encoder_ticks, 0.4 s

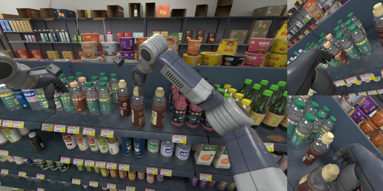R joints 15 100 -55 67 57 -91 33, 628 -60 219, 13 1 -99, 98 18 13, 59, tips 15 9 125, 22 83 126, 3 84 126, -12 81 122, -28 83 110. L joints 50 98 -51 91 67 -91 35, 565 249 223, 21 0 -98, -98 0 -21, 96, tips 15 12 123, 21 -106 124, 4 -106 125, -13 -107 122, -28 -104 102. Torso joints 820. Camera 126 -13 459, 87 -13 -48, -15 -99 0
2222,3190,1425,2812,2694,1010,2427,59,15,9,125,22,83,126,3,84,126,-12,81,122,-28,83,110,2619,3159,1473,3080,2810,1018,2445,96,15,12,123,21,-106,124,4,-106,125,-13,-107,122,-28,-104,102,820

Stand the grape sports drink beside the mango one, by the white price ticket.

2154,3260,1422,2667,2705,1038,2368,67,15,6,124,21,88,126,4,88,126,-12,88,122,-27,89,109,2619,3159,1473,3079,2810,1018,2444,96,15,12,123,21,-106,124,4,-106,125,-13,-107,122,-28,-104,102,820
